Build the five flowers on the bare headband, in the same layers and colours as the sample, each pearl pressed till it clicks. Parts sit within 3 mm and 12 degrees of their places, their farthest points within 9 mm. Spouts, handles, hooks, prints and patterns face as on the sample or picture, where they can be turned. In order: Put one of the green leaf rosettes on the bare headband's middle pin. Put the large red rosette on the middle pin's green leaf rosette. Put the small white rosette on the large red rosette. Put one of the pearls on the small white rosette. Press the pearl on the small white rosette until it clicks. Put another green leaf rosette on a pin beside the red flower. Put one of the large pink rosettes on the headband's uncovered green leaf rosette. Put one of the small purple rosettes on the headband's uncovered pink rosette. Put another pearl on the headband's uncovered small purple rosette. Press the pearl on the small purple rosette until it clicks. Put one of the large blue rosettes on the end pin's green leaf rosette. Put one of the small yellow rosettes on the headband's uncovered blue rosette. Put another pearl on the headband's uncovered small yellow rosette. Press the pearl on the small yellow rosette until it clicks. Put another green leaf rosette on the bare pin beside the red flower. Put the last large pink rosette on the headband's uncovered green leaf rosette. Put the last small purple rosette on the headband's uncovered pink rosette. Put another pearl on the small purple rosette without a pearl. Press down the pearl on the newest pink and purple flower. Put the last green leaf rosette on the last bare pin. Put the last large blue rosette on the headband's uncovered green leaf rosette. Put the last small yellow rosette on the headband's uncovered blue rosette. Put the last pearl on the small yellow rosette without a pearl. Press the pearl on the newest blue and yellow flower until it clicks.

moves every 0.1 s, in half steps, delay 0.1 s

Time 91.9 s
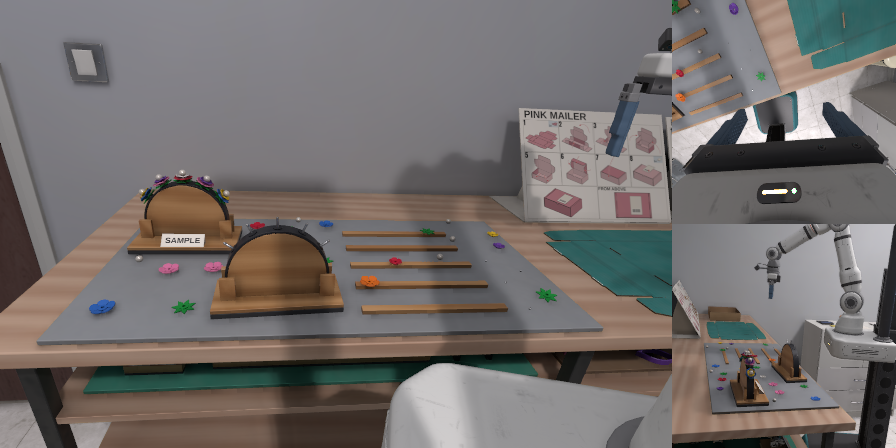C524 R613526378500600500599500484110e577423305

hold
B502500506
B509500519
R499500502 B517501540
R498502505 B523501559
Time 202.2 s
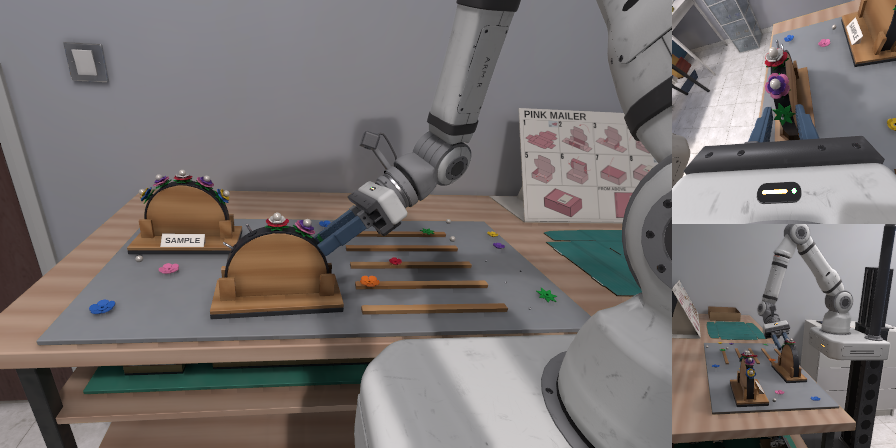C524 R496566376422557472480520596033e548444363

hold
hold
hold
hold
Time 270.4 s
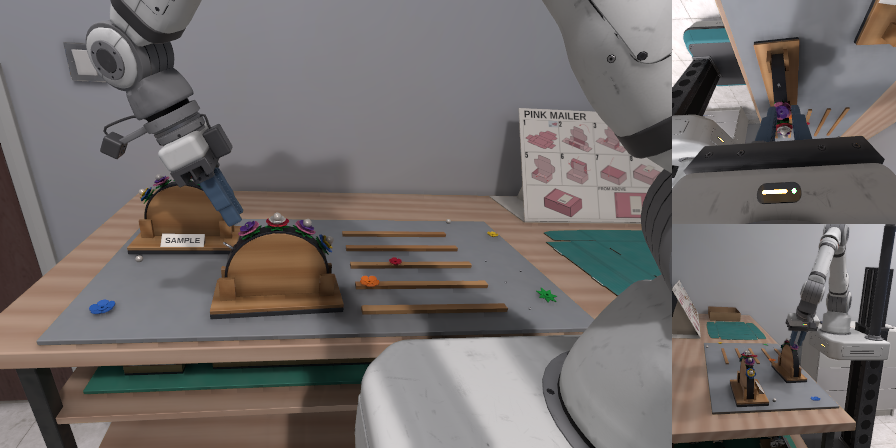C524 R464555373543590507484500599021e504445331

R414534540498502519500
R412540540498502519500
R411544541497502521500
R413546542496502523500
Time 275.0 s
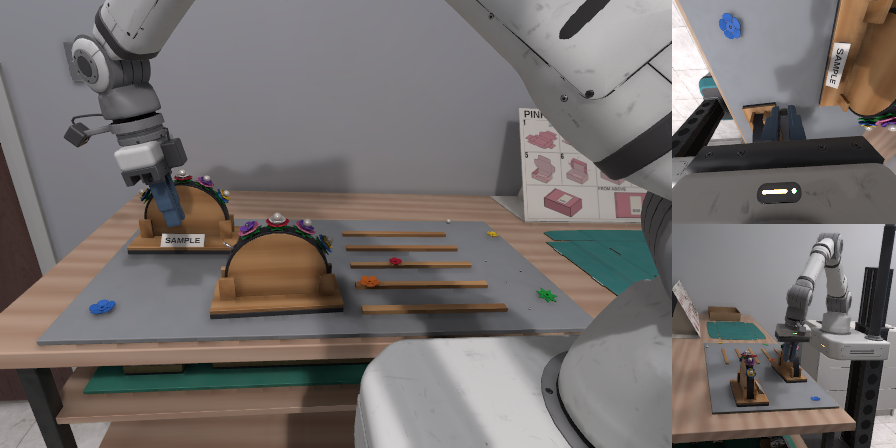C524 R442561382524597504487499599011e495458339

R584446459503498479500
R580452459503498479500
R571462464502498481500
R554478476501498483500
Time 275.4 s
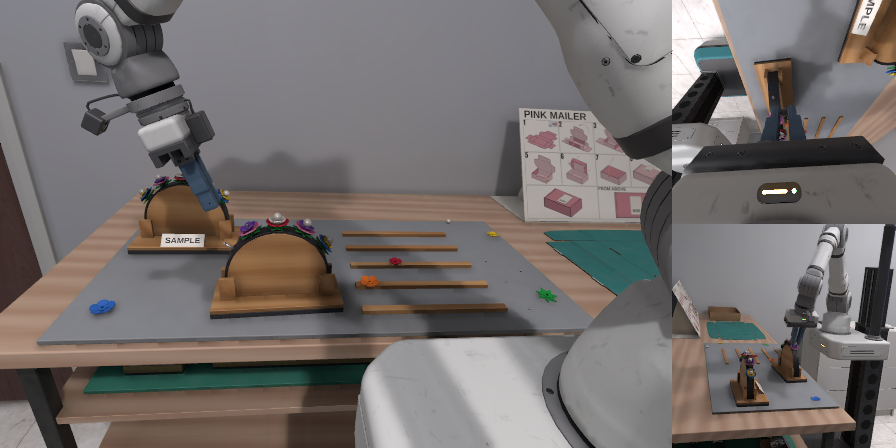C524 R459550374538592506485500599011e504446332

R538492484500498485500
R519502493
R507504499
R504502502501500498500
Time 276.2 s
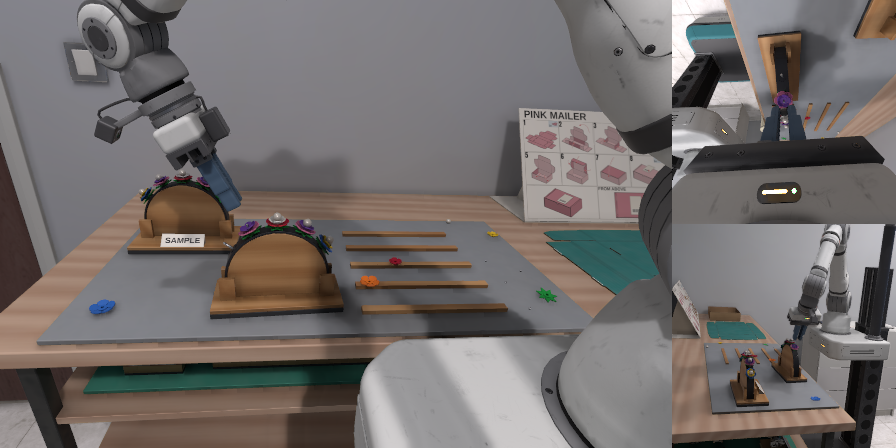C524 R466549371546589507484500599011e506443330

R513524501
R510520502
R508514501
R504508500
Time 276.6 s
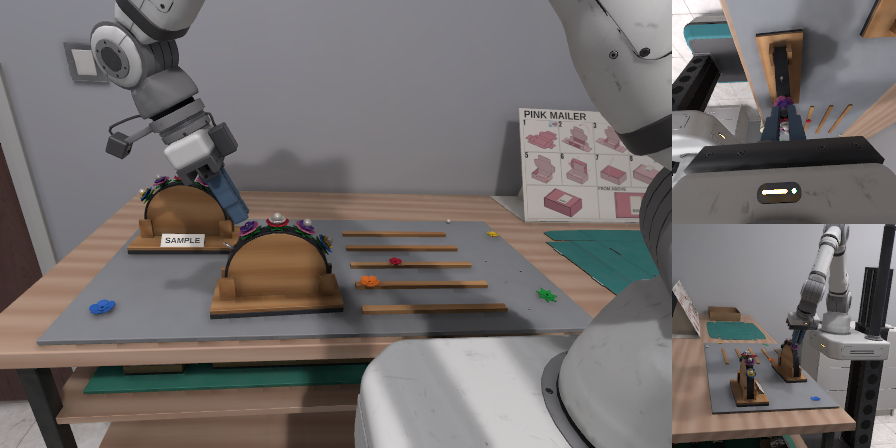C524 R469554371546589507484500599011e506444331

R502504501
R502504501
hold
R502502501
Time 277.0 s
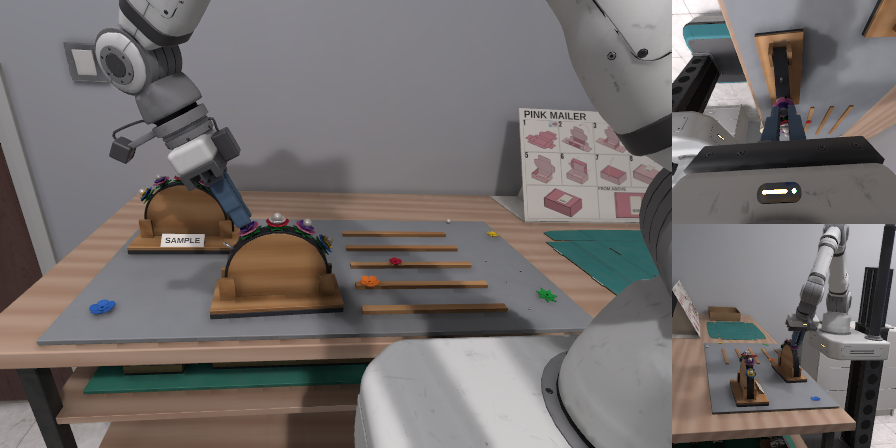C524 R469555371546589507484500599011e505444331

R502502501
R503502499
R503504499
R502504501
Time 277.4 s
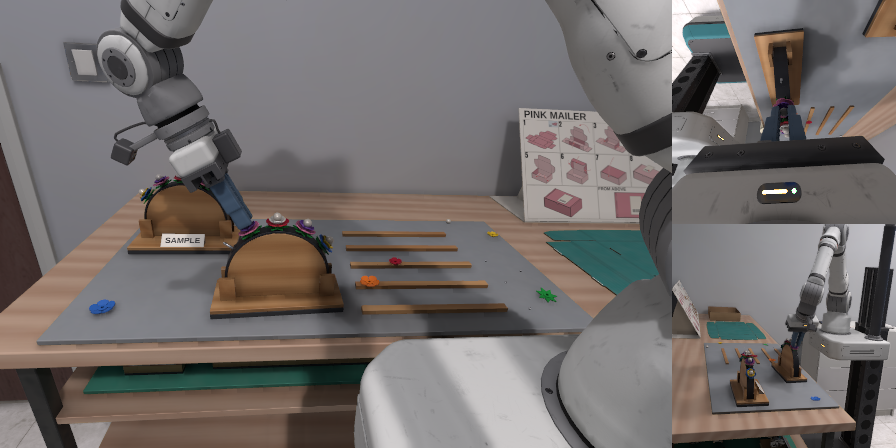C524 R470556371546589507484500599011e505444331

R502502501
hold
hold
R501500498500500500505
hold
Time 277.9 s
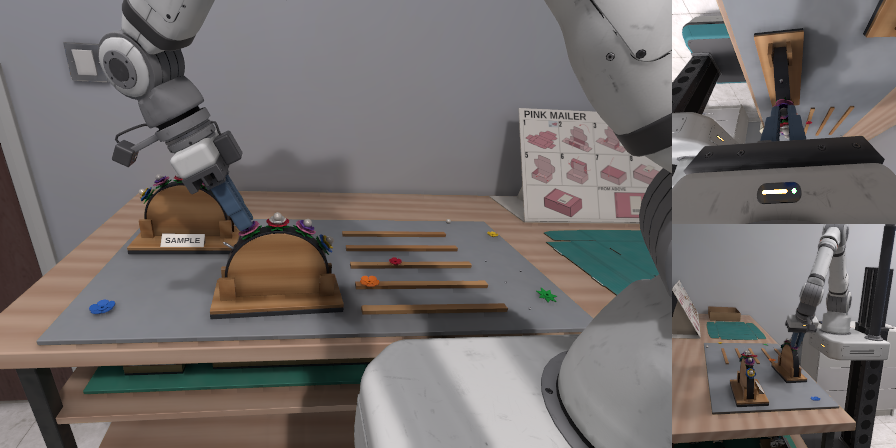C524 R470556372546589507484500599011e505444331

hold
hold
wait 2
R497496501
R496492500
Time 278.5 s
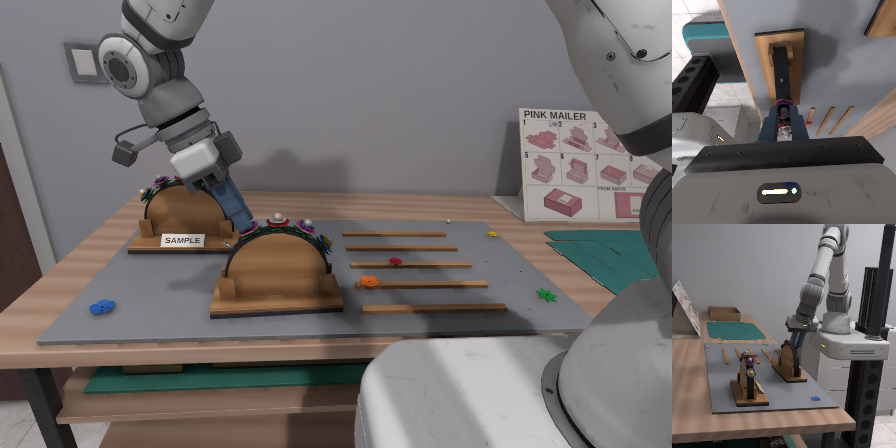C524 R470556371546589507484500599016e505444331

R496488500
R495486498
R495490498
hold
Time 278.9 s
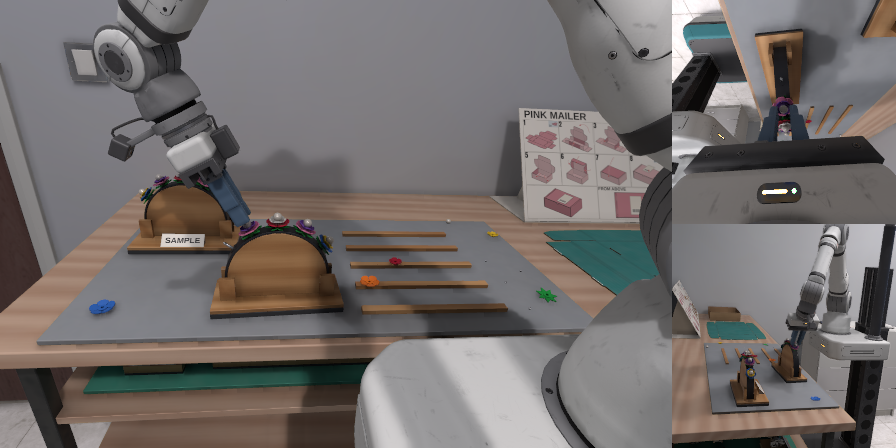C524 R469554371546589507484500599016e506444331

hold
hold
R502500496499500502484
R501500494
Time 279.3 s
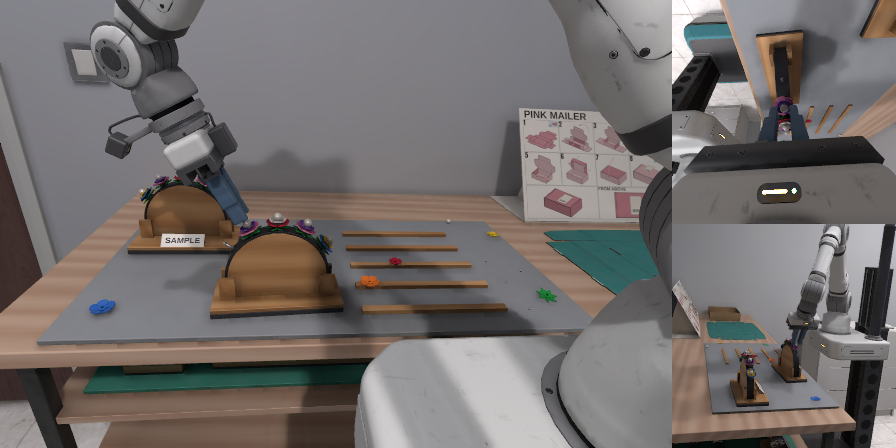C524 R469553371545589507484500599016e506444331

hold
R501500498
hold
R502502501
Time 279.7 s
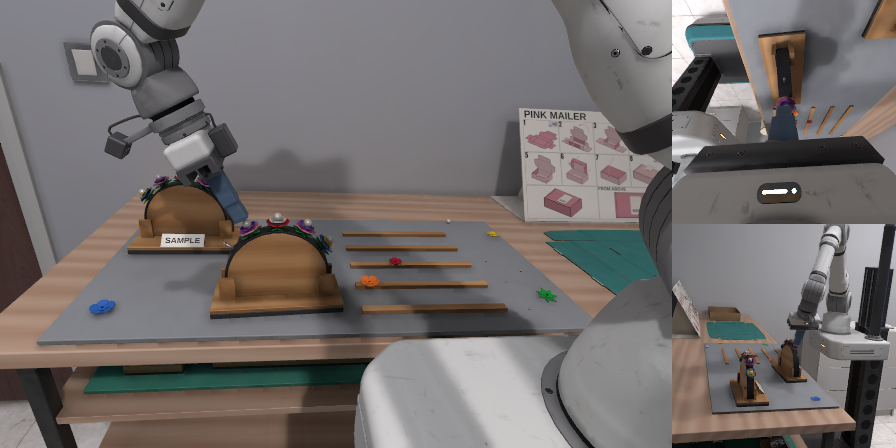C524 R469554370545589507484500599000e506443330

R504506502
R504508500
R506510501
R506512501
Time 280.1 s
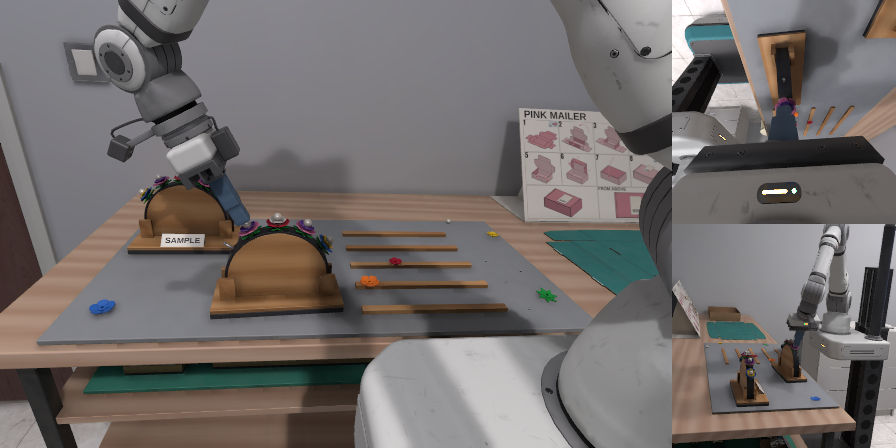C524 R469555370545589507484500599000e506443330

R511520500
R514526502
R514528502
hold
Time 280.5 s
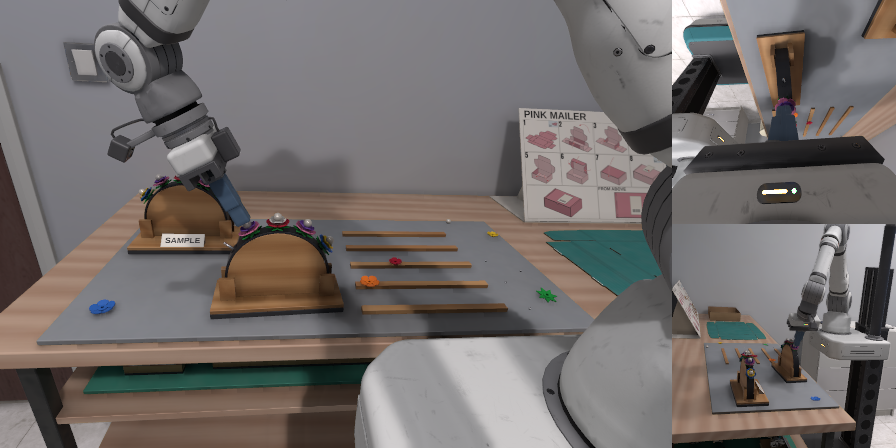C524 R469555371544589508483499599000e506443331

R513522501
R511518500
R507512499
R504506500
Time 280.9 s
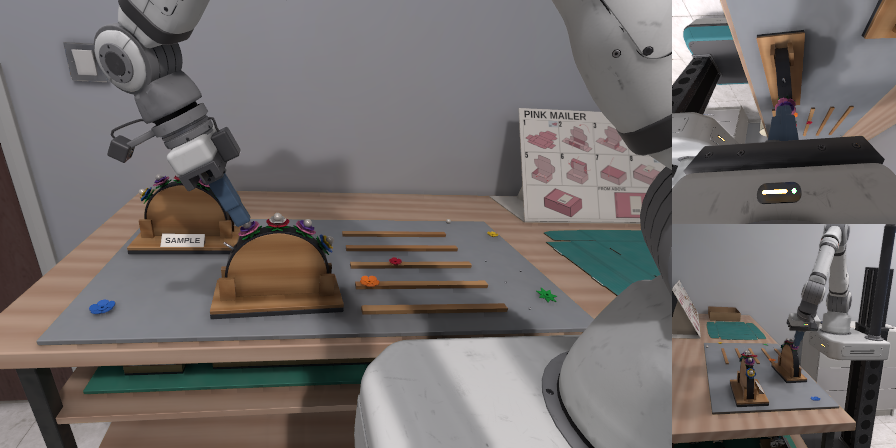C524 R469555371545589508483500599000e506443330

R503504499
R503502499
hold
hold
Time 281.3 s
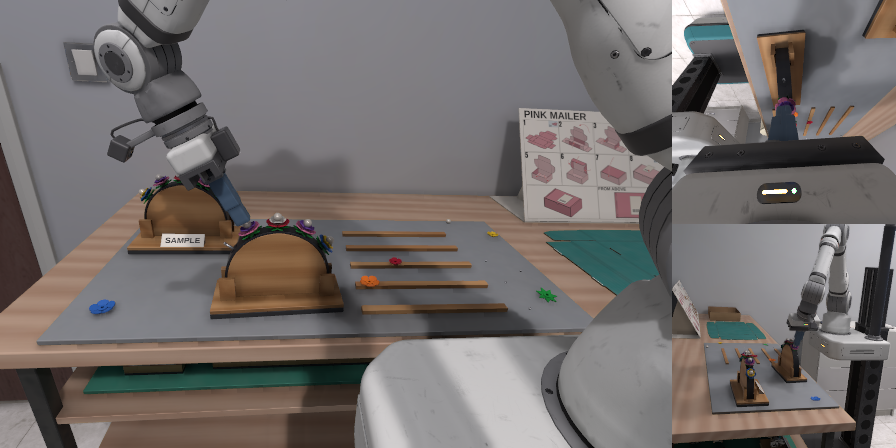C524 R469555371545589507484500599000e506443330

hold
R503492499500502500540
R507480499501506503540
R529468500504512506540
R556462501506516507540
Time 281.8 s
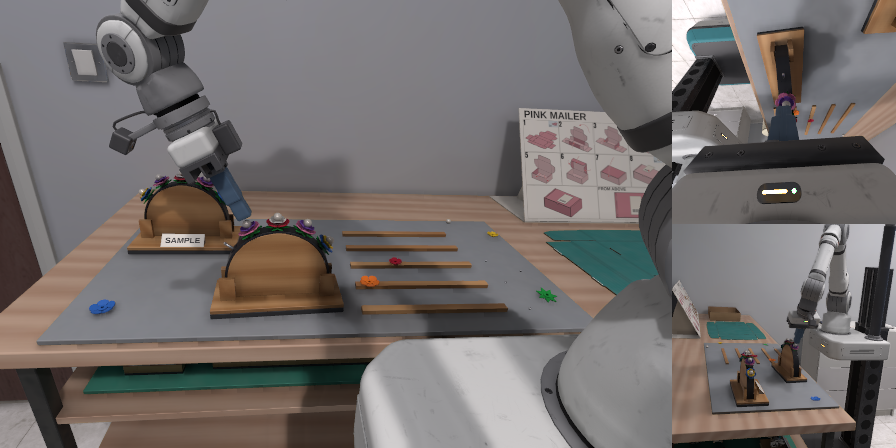C524 R471552370544590507487499599003e507442330

R580462503505518509535
R592466504504520511500
R598472507506522511500
R598478507507522510500
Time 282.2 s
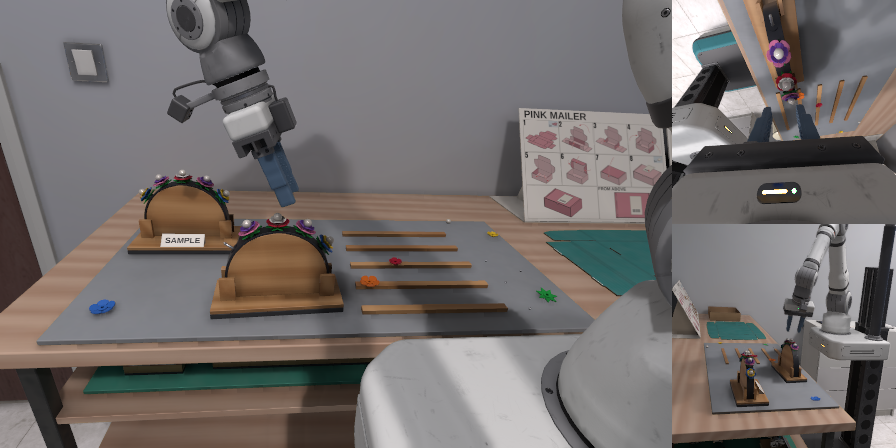C524 R488544371538593504501495600039e522432327

R601486506507524510500
R601490506508524512500
R601494506508526512500
R601498506508526512500
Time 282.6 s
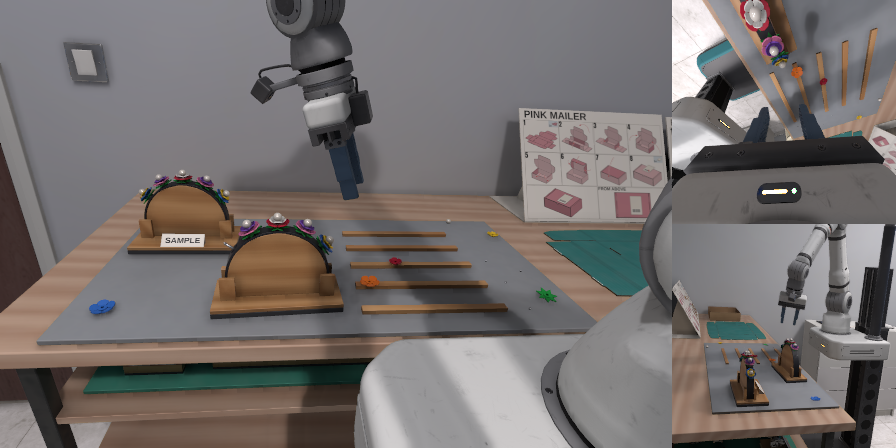C524 R510541373529596503520491597042e540424321

R600504507508526512500
R602508508508528512500
R601514506507528514500
R598518507507528514500
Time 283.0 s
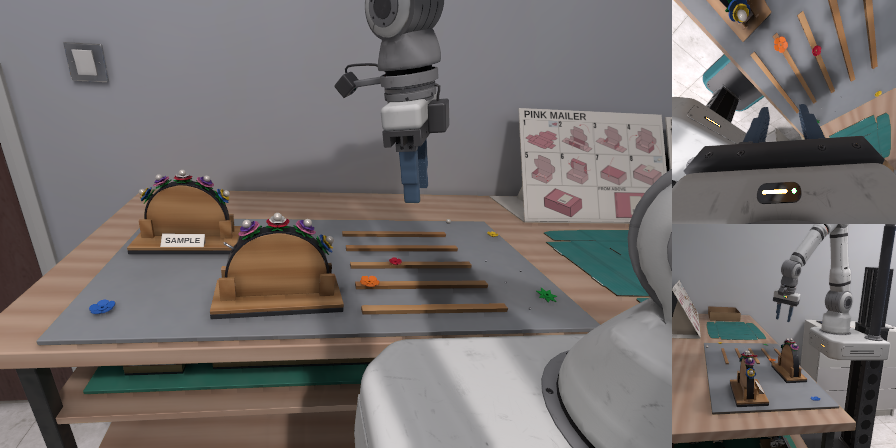C524 R533542374520598503541489590042e553421315

R599522509508528512500
R599526509510528513500
R597532508510526513500
R594536509508526512500
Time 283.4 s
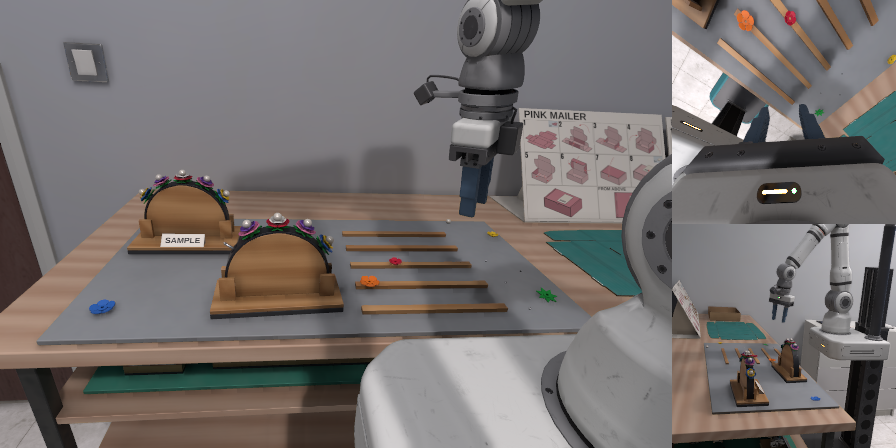C524 R554548376510599506561489579042e560420312

R592542510508526512500
R589548511508526512500
R587552511507526510500
R585558512507524510500
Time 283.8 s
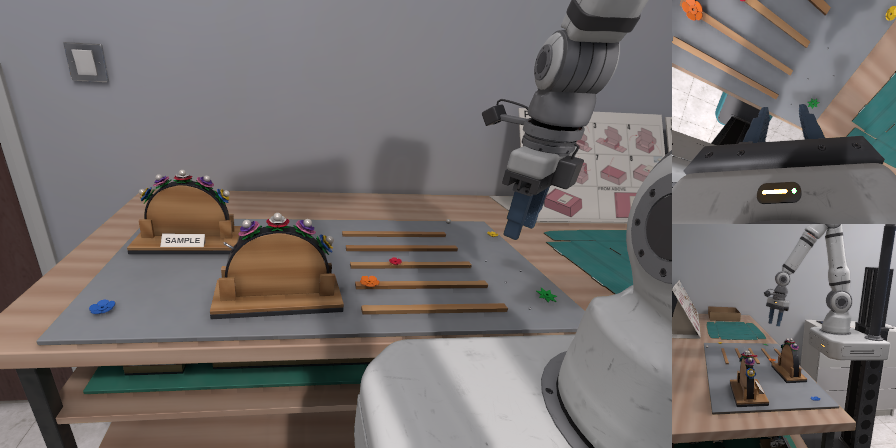C524 R574557377501599510576492565042e565421319

R578566513506524511500
R571570512506522511500
R556566512505518509500
R541558512506516507500
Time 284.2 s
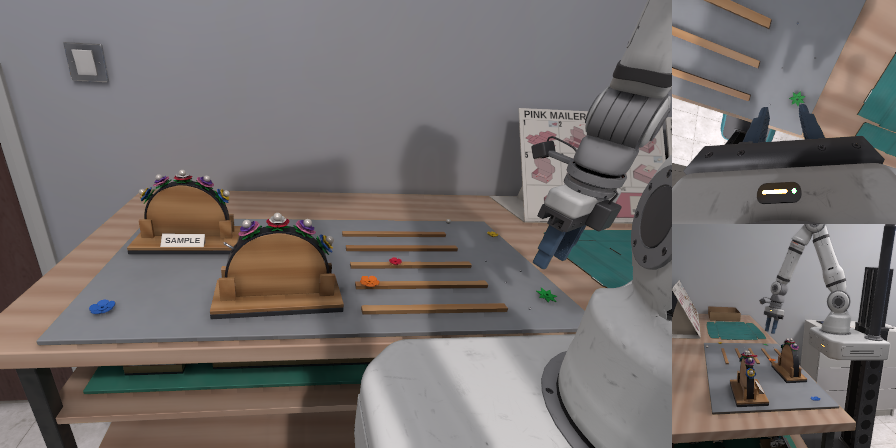C524 R590571380495599515586497550042e577427335

R526552510506516505500
R515544507504516506500
R506530507504512506500
hold
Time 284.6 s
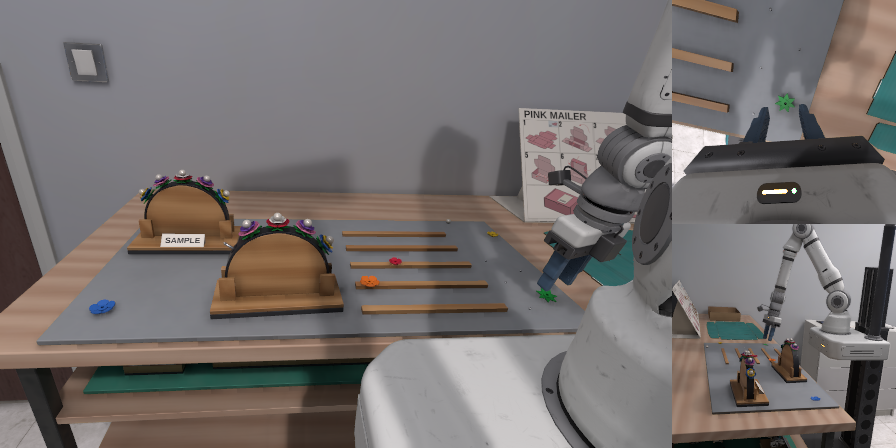C524 R595582382491598519592500540042e587434347

hold
hold
hold
R500500500
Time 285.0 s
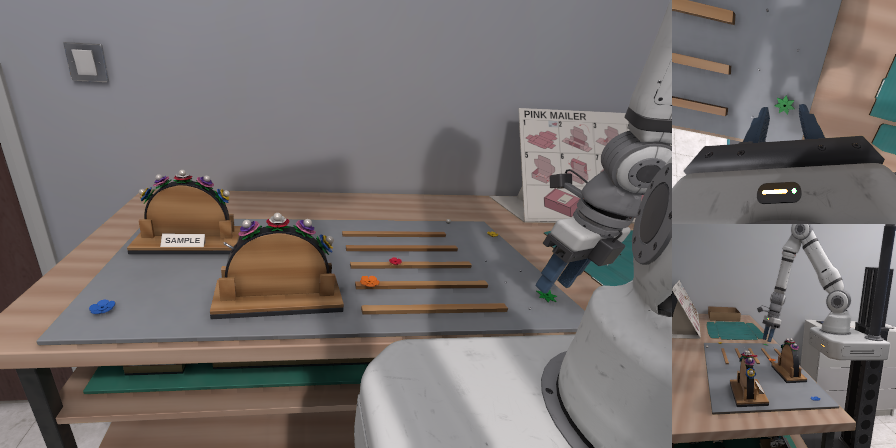C524 R595583382491598520592501539042e589436348

hold
R499508502498490499500
R500518504496480498500
R499522506495476498500
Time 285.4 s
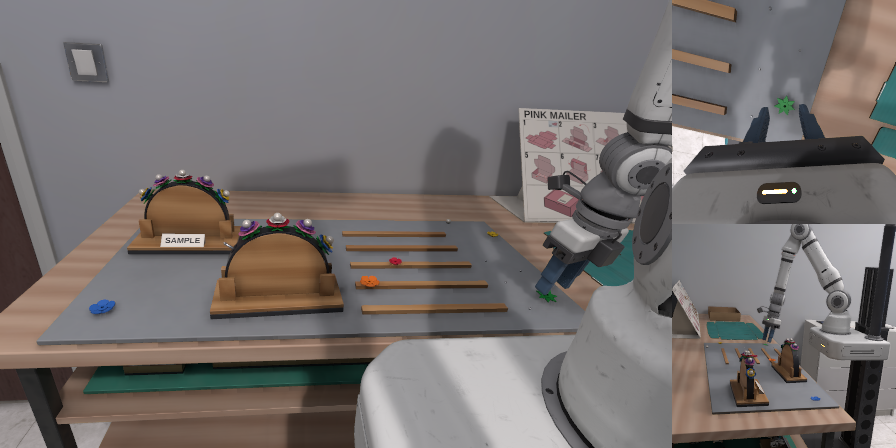C524 R595584382490598519590501543042e589436349

R498522504495476498500
R498516504497484497500
R499512502
hold
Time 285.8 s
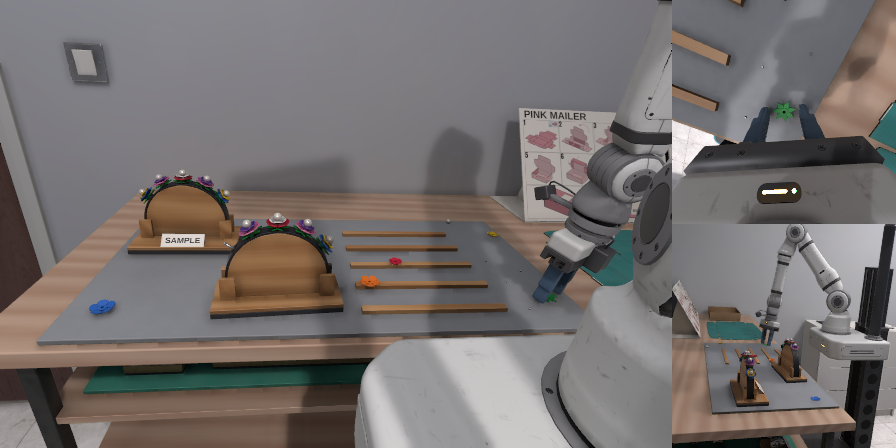C524 R594588383490598514583500555042e590440354

hold
hold
R500500500500500500490
hold
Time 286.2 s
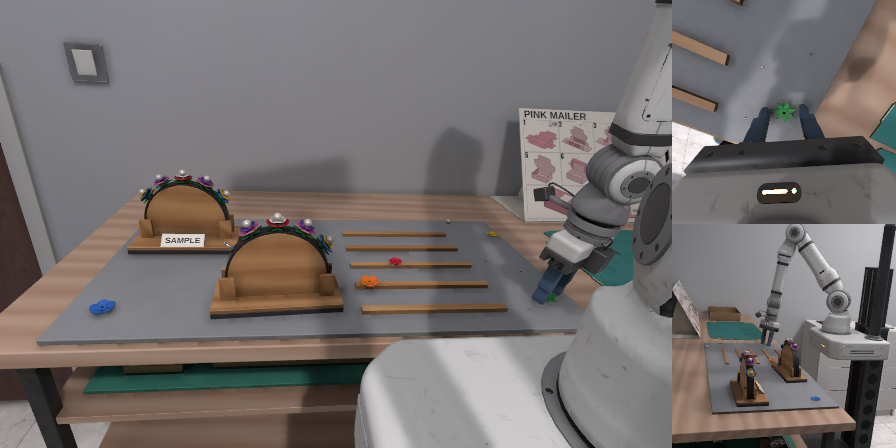C524 R594589383490598514583500555042e590440355

hold
hold
hold
hold
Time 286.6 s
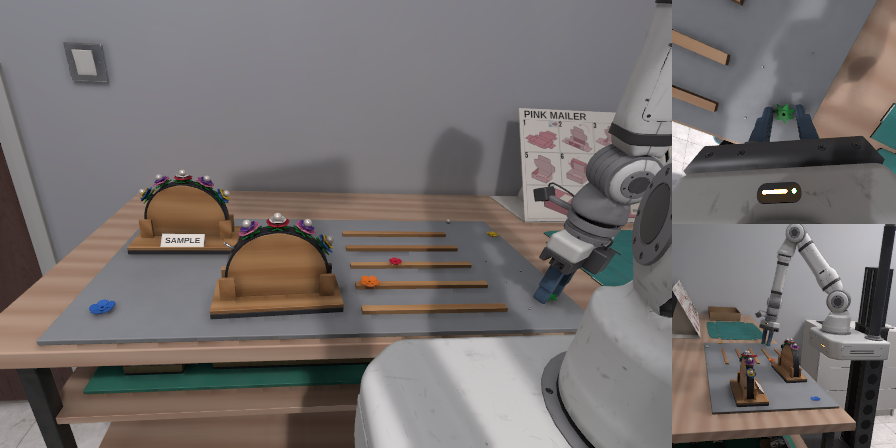C524 R594589383490598514583500555032e590440355

R503486499500498500500
R499472497499498497500
R485460495498496495500
R467454496495492491500
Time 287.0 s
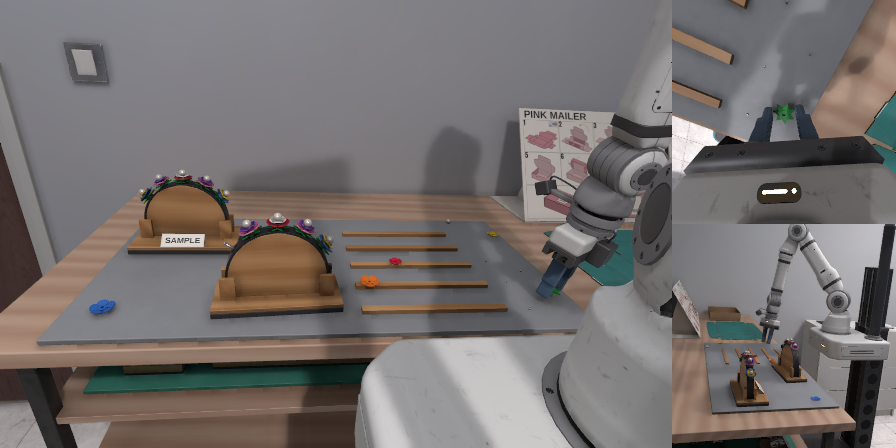C524 R594585383491599514583500556032e589438352

R456450496494490489500
R446448493494490489500
R438444492492490488500
R431440493491488485500
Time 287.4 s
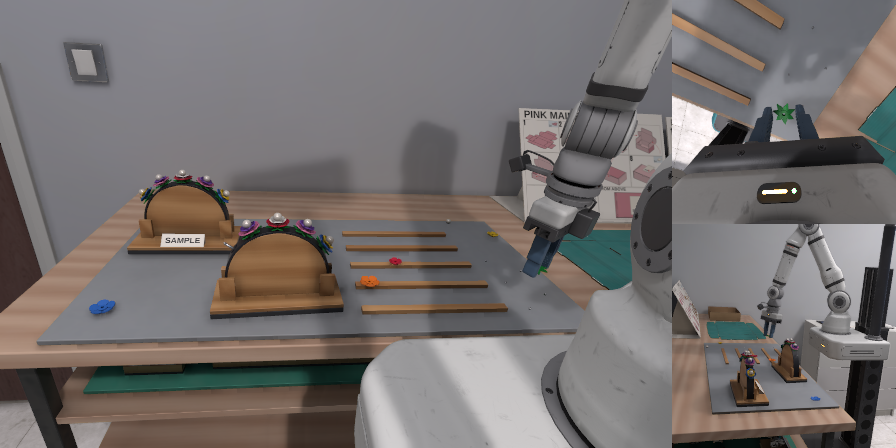C524 R583574382498600509578496563032e577430343

R423440492490486483500
R416442491490484483500
R414444492488484482500
R412448491488484482500
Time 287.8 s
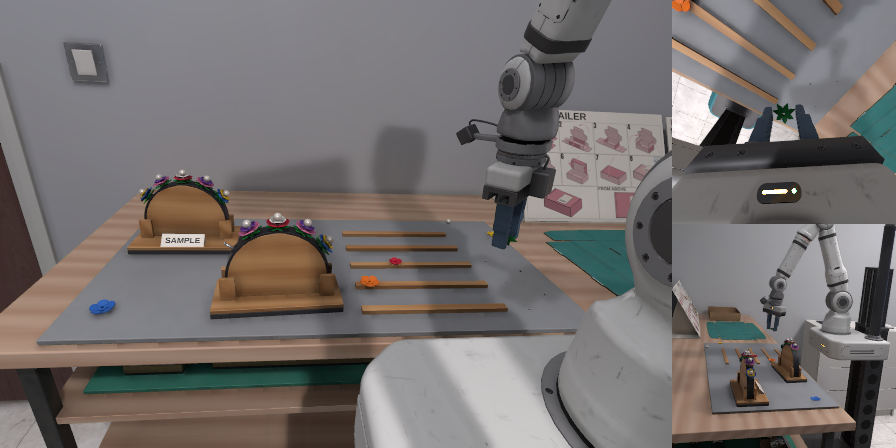C524 R566560380511599503569490572032e563424330

R407452491488482482500
R406454491487482481500
R404458490487482479500
R401466491487482479500
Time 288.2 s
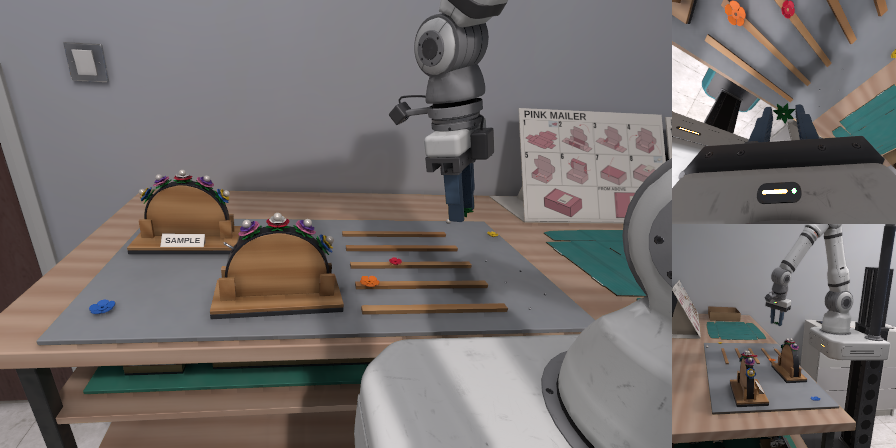C524 R546549378527596497557486581032e554422323

R399470490486480478500
R398474492485480480500
R397478491485482480500
R395484490486482478500
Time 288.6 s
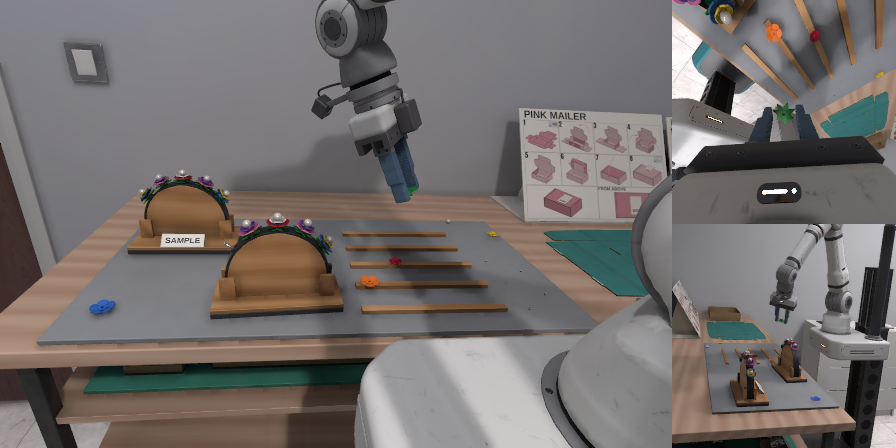C524 R525543376543590494541486590032e543425326

R395490490487480479500
R395496490487480479500
R397500489487482479500
R397506489487482479500
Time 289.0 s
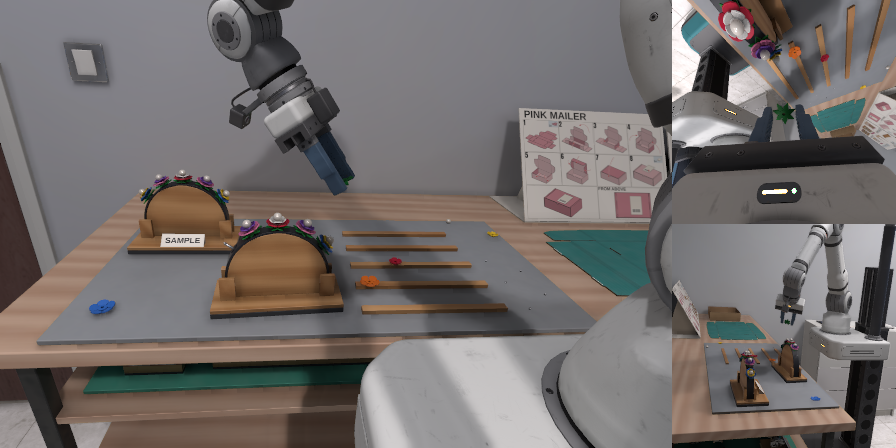C524 R502540374559580494525489596032e525432331

R397512491488482482500
R399518490488484482500
R401524491489484480500
R403534492490484483500
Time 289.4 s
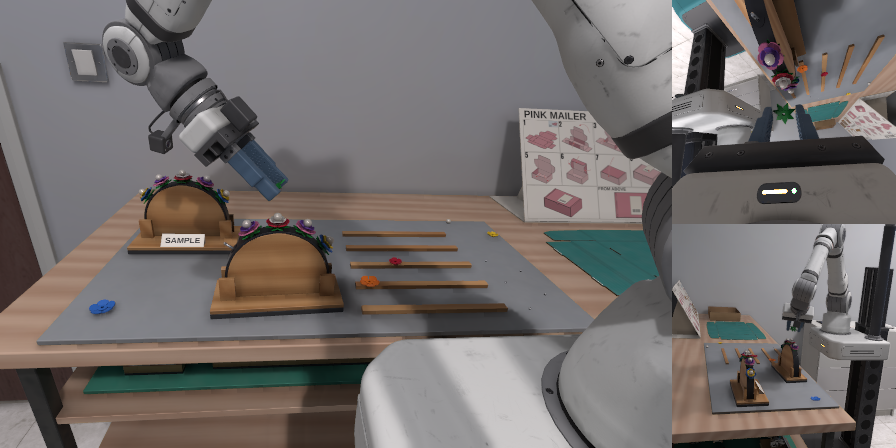C524 R479543372571570495512495599032e505446335

R406542491490484483500
R418548492492486483500
R433552492491486485500
R462546496492488488500
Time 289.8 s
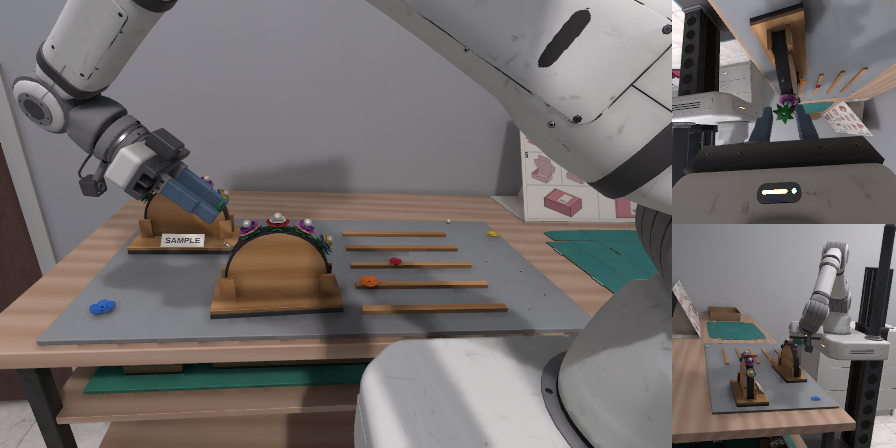C524 R459553370580559500500501600032e486467335

R487536499494490489500
R500520500496492494500
R504510500
R504502502500500500500
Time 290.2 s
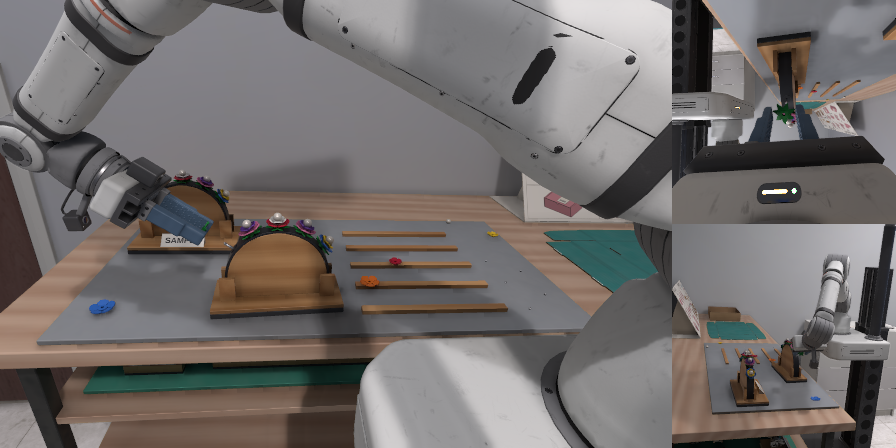C524 R456559369584554503493505600032e479479335

hold
hold
hold
R513506501501500498500
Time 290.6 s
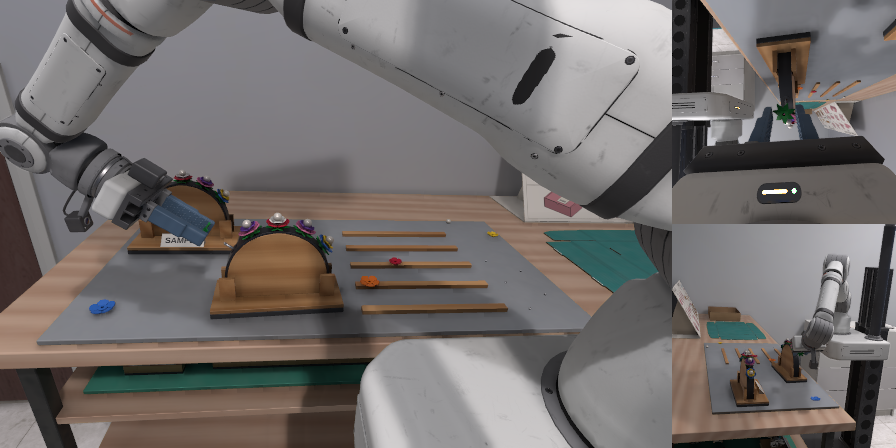C524 R456560369584554503493505600032e479479335

R521514503
R523516504502498496500
R519512502
R513510501
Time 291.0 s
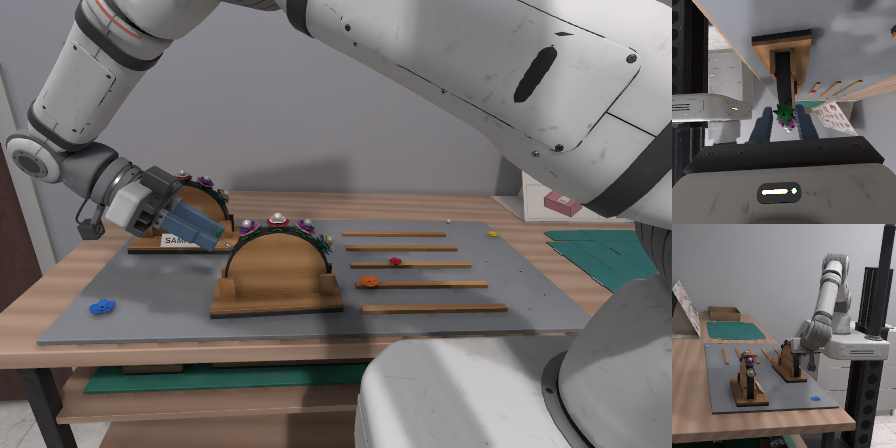C524 R461562370585552504492505600032e480478336

R508506501
R506504501
hold
R502500501
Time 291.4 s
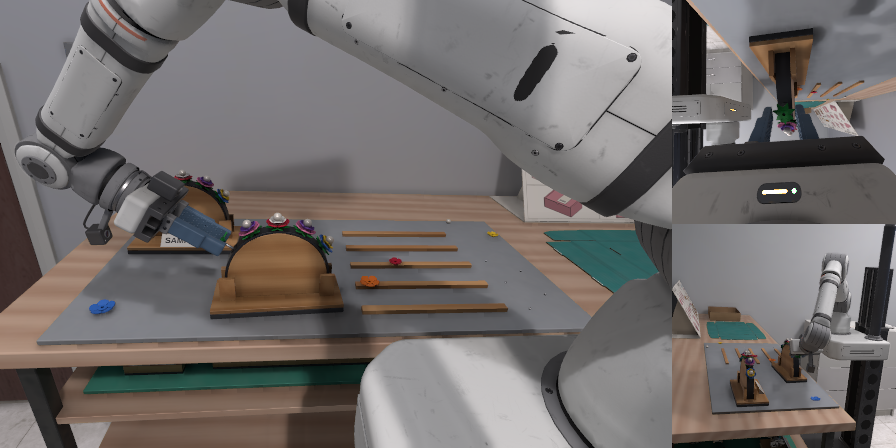C524 R462564370585552504492504600032e480478336

R502502501
R503502499
R503502499
R504502500
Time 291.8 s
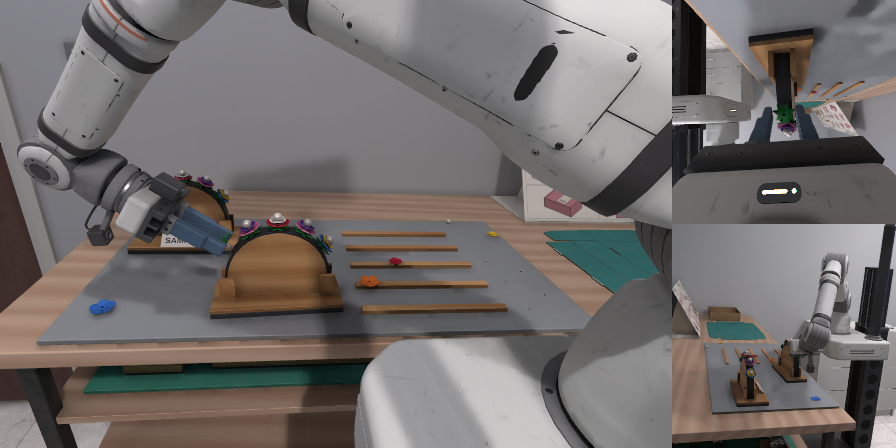C524 R463564370585552504492504600032e480478336

hold
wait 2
R502502501
R504502502
R506504501
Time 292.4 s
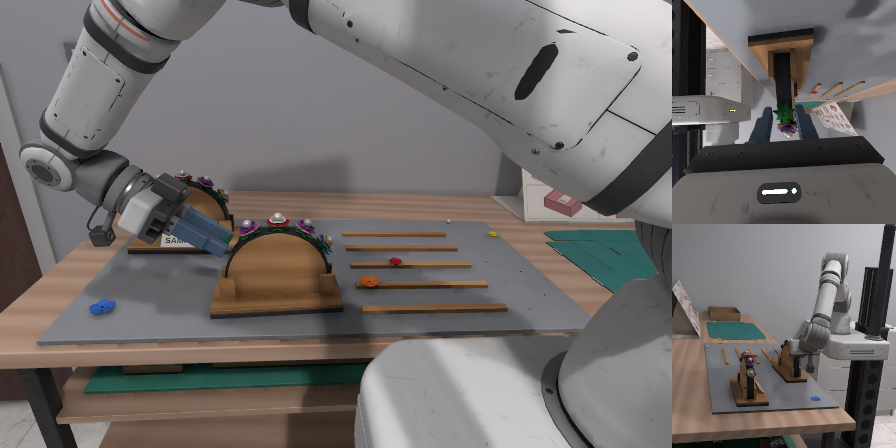C524 R463564370585552504492504600032e480478336

R508506501
R508506501
R508504501
R506502501
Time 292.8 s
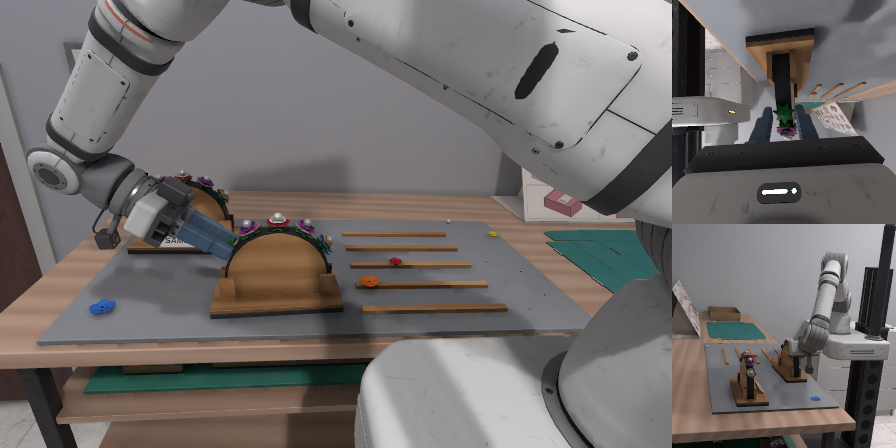C524 R465566371585552504492505600032e481477337

hold
hold
R500500500
R500500500500500500506
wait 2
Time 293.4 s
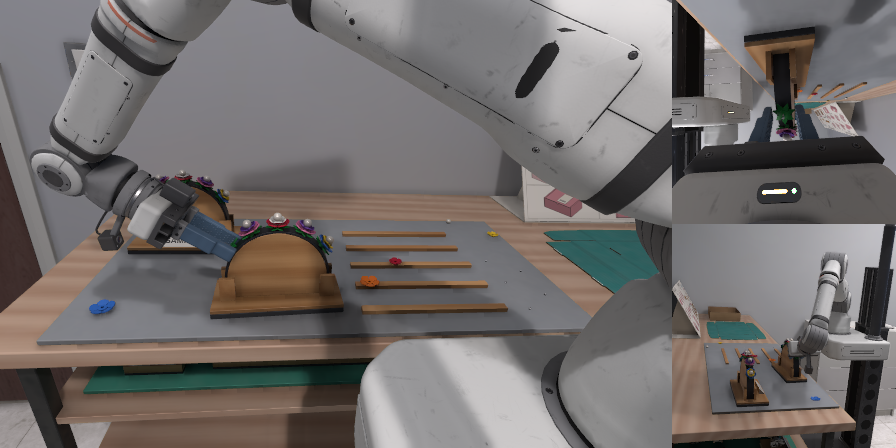C524 R466566371585552504492504600032e481477337

hold
hold
hold
R487492499500500500504
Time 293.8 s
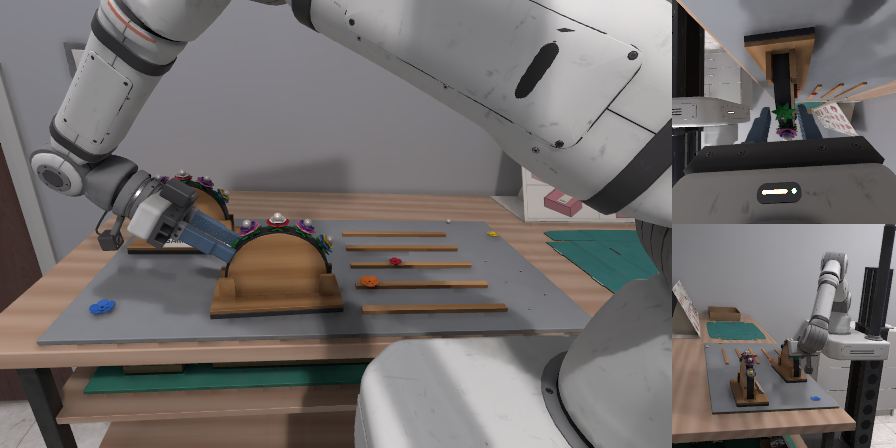C524 R466566371585552504492505600038e481477337

R475486497502500501500
R459486495501502512500
R444492493503506523500
R436502491503508532500
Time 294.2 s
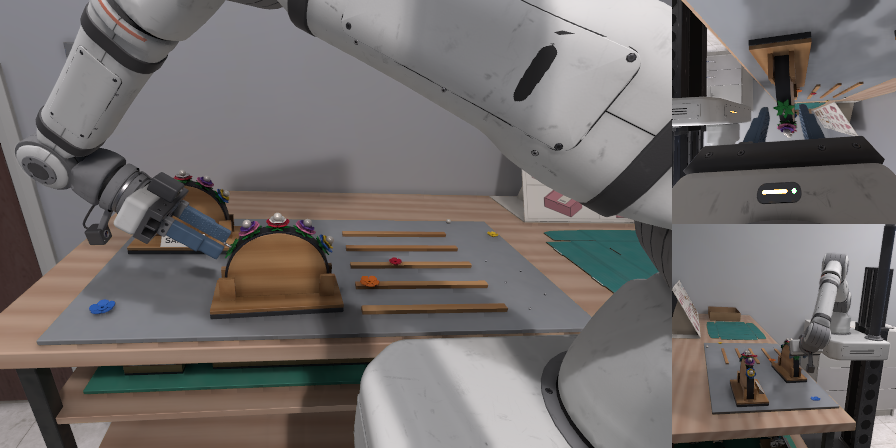C524 R460564370584555504493504600042e480478336

R433516488502508534500
R433522488502508534500
R438524487502510534500
R441524489503510537500
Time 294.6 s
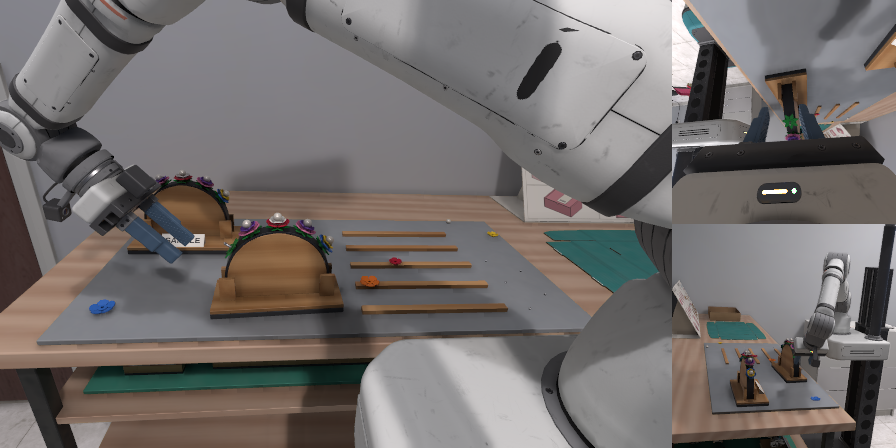C524 R446566368568573501498500600042e480477335

R444524488503508537500
R446524489502508534500
R446528489502508534500
R446530489503508537500
